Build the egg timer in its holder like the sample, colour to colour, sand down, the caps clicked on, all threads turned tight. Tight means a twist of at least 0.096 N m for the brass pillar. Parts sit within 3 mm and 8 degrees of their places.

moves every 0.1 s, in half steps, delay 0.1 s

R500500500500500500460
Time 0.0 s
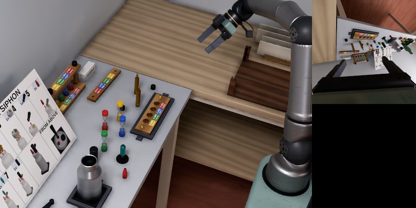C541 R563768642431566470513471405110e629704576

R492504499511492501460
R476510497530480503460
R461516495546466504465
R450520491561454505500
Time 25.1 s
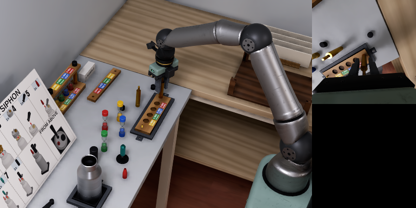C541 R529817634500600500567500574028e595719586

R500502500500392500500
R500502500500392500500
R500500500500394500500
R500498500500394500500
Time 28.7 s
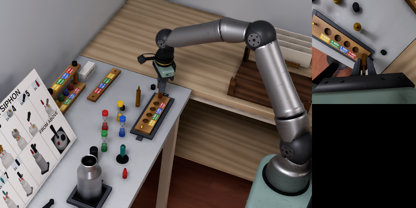C541 R529817634500600500478500598017e599720592

R501500501500606500500
R501500501500606500500
R500502500500608500500
R499502499500608500500
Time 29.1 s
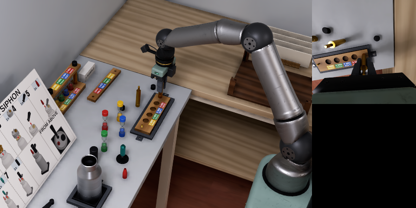C541 R529817634500600500556500583017e595719587

R500502500500606500500
R500502500500606500500
R500502500500606500500e487500485
R500502500500606500500
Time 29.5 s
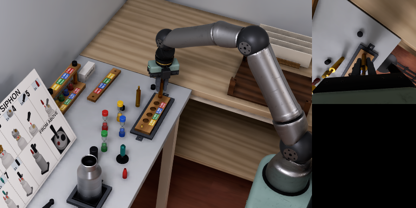C541 R529817634500600500599500516017e591719582

R501502501500608500500
R503502500500608500500
R503502500500608500500
R501502501500606500500
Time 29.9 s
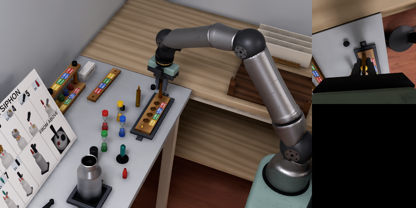C541 R529817634500600500579500439017e588719578

R500502500499606499500
R500502500500608500500
R500502500500608500500
R501502499499606499500
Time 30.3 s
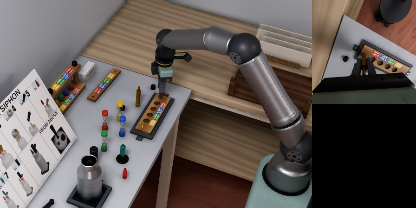C541 R529817634500600500509500400017e584720573

R500502500500606500500
R500502500500606500500
R500502500499582499500
R500502500500540500500
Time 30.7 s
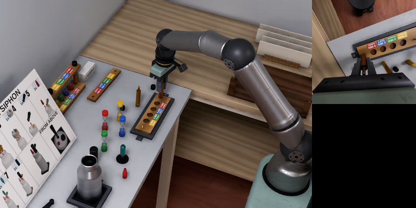C541 R529817635500600500435500424017e579722568

R500502500500510500500
hold
R499502499
R499502499500498500511
hold
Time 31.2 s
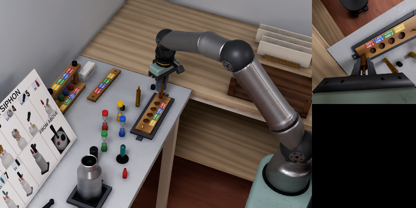C541 R529817634500600500428500431017e578723567

hold
hold
R500500500500476500500
R500500500500432500500
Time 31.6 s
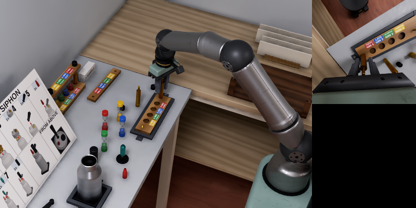C541 R529817634500600500428500430028e578723567

R501498501500402500500
R501500501500394500500
R500500500500392500500
R500500500500392500500
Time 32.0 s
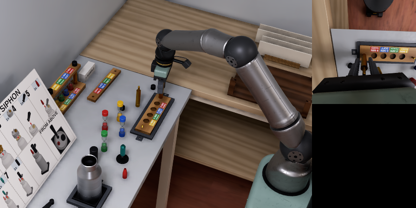C541 R529817634500600500485500401028e582721571

R500500500500394500500
R500500500500394500500
R500498500500394500500
R500498500499394499500
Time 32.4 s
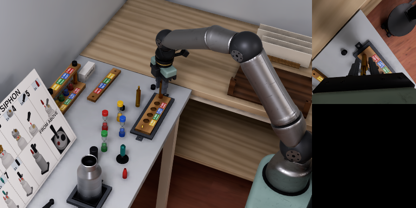C541 R529817634500600500562500421028e586720575

R500500500499392499500
R500502500500392500500
R500500500499394501500
R500500500500394500500
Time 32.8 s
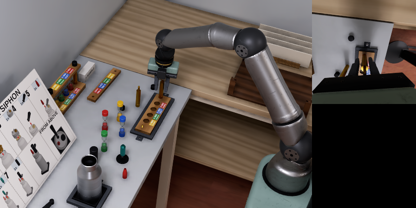C541 R529817634500600500600500492028e590719580

R500500500500394500500
R500500500500392500500
R500500500500392500500
R500500500500394500500
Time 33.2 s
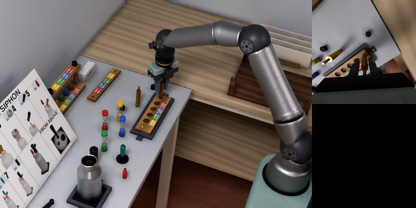C541 R529817634500600500574500567028e593719584

R500500500500394500500
R500500500500394500500
R500500500499394499500
R500502500499392499500
